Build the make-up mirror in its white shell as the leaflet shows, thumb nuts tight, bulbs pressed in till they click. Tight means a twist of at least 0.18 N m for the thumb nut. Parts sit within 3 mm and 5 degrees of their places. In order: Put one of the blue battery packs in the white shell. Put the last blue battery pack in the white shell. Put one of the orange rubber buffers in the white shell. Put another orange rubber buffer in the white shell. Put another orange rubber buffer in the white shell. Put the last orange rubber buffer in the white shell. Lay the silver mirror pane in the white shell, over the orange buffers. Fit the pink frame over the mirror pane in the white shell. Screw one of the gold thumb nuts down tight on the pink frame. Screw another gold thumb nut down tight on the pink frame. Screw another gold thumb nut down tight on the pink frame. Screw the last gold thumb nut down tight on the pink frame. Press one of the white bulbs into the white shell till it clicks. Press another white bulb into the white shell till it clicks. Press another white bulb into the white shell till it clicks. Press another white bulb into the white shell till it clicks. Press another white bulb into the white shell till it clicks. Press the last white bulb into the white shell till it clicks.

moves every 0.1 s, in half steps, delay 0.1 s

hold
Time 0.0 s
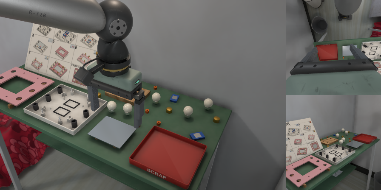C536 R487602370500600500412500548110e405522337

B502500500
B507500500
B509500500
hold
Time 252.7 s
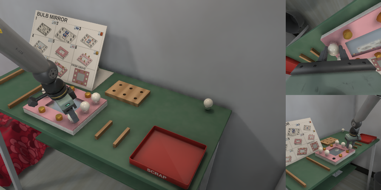C536 R440663439523596518441500580036e391538383

hold
hold
hold
R500500500500500500515
R500500500500500500510
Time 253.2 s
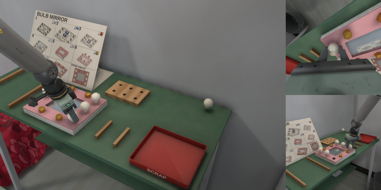C536 R440663439523596518441500580036e391538382

hold
hold
R500490500
R500466502
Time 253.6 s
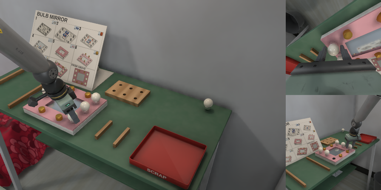C536 R440663439523596517441500580046e391537382

R515448505497490495507
R553448511492466488500
R590462519486446481500
R615482527483434476500
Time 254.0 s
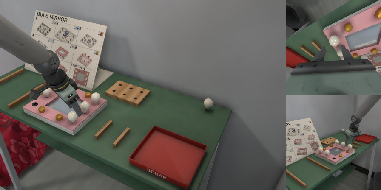C536 R448653441526595518427507568053e395535378

R624496531479430473500
R631500528478428471500
R629502530476428470500
R629502530476430470500
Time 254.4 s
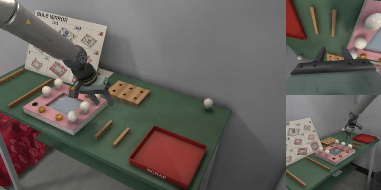C536 R476651448535591520407532519053e409540387

R628502532474432470500
R629500530470432469500
R629500530468432469500
R629502530468434470500
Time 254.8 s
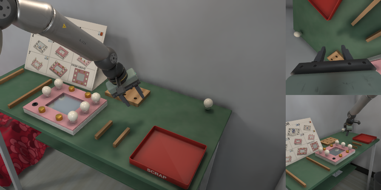C536 R504651455545587521422550462053e427549392

R628502532466436470500
R628500532464436468500
R628500532464436468500
R628502532462438467500
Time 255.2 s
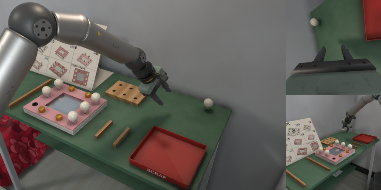C536 R533651462554581523464546419053e446562395

R626502531460440467500
R626500533458440466500
R622502533460444469500
R604506529463452472500
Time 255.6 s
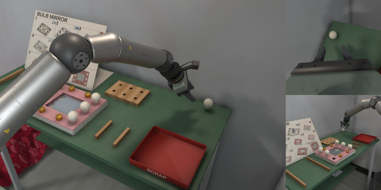C536 R562652468562575525515520403053e465583395

R577508521472464478500
R538504512486482489500
hold
hold
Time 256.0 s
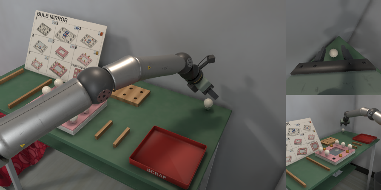C536 R576653471565571526537500407053e470598397

hold
hold
hold
hold
R498532502
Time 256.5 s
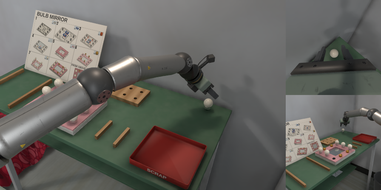C536 R575653472566571526537500407053e470598397

R496564501
R498570502
R500550500
R500528498
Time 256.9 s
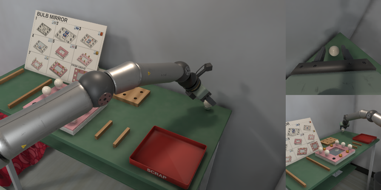C536 R575664472566571526537500407053e471603398

R500508500
hold
R500502500500500500472
hold
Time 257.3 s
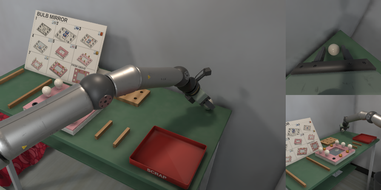C536 R575667472566571526537500407052e471604398

hold
hold
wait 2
R500490500
R496478499
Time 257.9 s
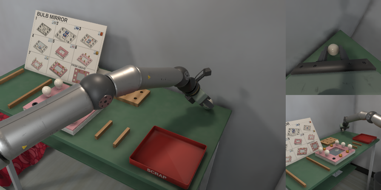C536 R575667472566571526537500407036e471603398

R470460498500502500500
R436446492
R400454489498504500500e421370514
R379476484498506502500
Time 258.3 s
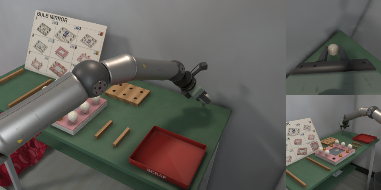C536 R565657471566570526536500407036e460582399

R369488482498506502500
R367492479500506502500
R365494481500506500500
R368494484498506500500
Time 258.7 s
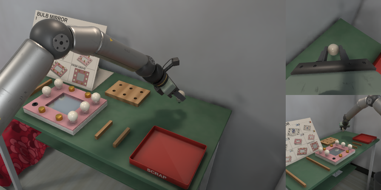C536 R536654466567571523532501405036e435563404

R366494485
R366494483498506502500
R368494488
R366494494498506500500e386478496
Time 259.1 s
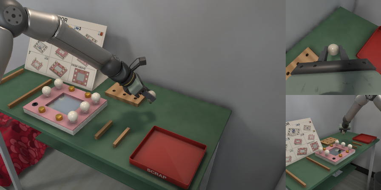C536 R506653462568571520528500404036e409554405

R365494497e390484488
R365496501498504500500
R366496504500506500500
R366494506500506500500
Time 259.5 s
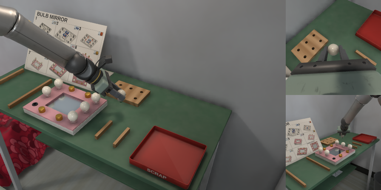C536 R477651461568571518525500403036e387550401

R366494506498504500500
R363496507498504500500
R363496509498506500500
R365494508e446498474
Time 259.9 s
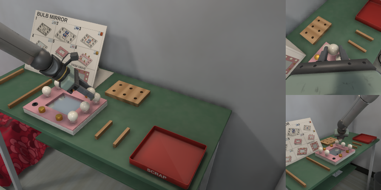C536 R447650462569571515522500402036e374547393

R363494507500504500500
R363494509500506500500
R365500508
R370508507498504500500
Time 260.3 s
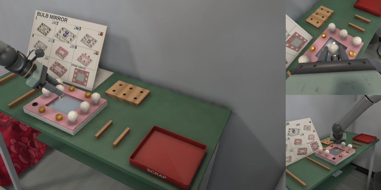C536 R417649463569571513518500402036e364547388

R395528504500504500500
R427546505500504500500
R461534502
R487512501
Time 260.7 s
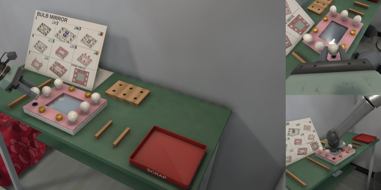C536 R396655463570571510515500401036e356553390

hold
hold
hold
hold
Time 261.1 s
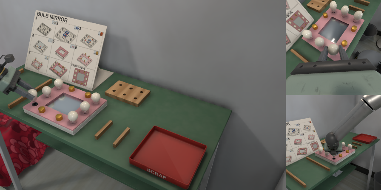C536 R396656463570571510515500401036e356553391

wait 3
R500510500
R500520500
R500524500
R500522500
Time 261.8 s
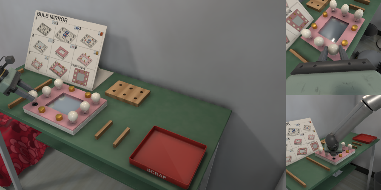C536 R396659463570571510515500401036e355555392

R500518500e486514507
R500516500
R500512500
hold
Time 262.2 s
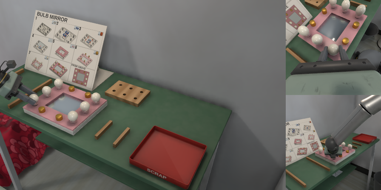C536 R396662463570570510515500401036e352557393

hold
R500500500500500500500
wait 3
R500500500500500500514
R500500500500500500510
hold
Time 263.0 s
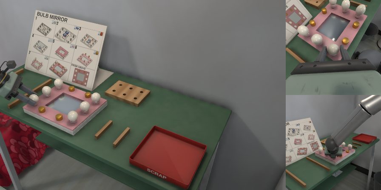C536 R396662463570571510515500401048e353557393

hold
R500492500
R500468500
R500444498
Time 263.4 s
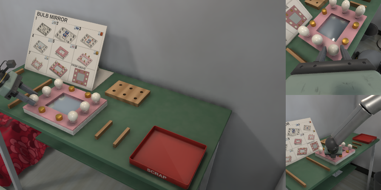C536 R396659463570571510515500401046e354555392

R499430494
R499422484498500508540
R495420464496500526540
R495424450495500540540
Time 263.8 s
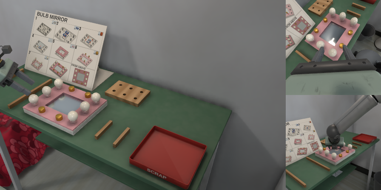C536 R396642459563577510515500401086e365543381

R495434448493500540524
R496452460494500529500
R498478481497500514500
hold
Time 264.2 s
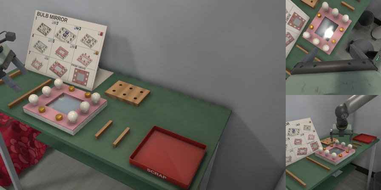C536 R395631451545589507516500401110e379534369

R498500500
hold
hold
hold
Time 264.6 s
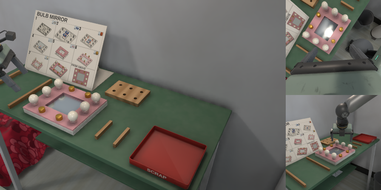C536 R395631450545589507516500401110e379534369

hold
hold
hold
hold
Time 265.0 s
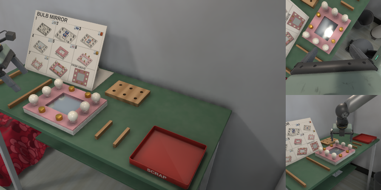C536 R395631451545589507516500401110e379534369

done
